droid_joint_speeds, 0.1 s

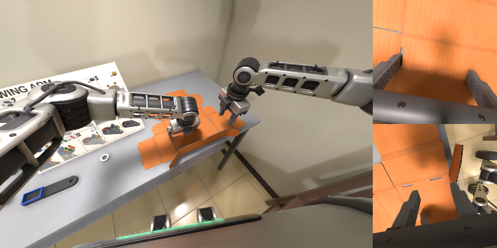R joints 78 53 -89 107 80 -82 128, 431 -222 100, 4 2 -100, -96 -27 -4, 50. L joints 78 2 -107 82 64 -75 103, 444 -39 17, 26 7 -96, 26 -96 0, 109. Torso joints 427. Base. Head -8 52. Camera 112 -11 493, 62 -9 -78, -14 -99 0

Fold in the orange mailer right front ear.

[0.00, 0.00, 0.00, 0.01, 0.00, 0.00, 0.00, 0.54, 0.00, 0.00, 0.00, 0.01, 0.00, 0.00, 0.01, 0.00, 0.001, 0.000, 0.000, 0.00, 0.00, 0.00]
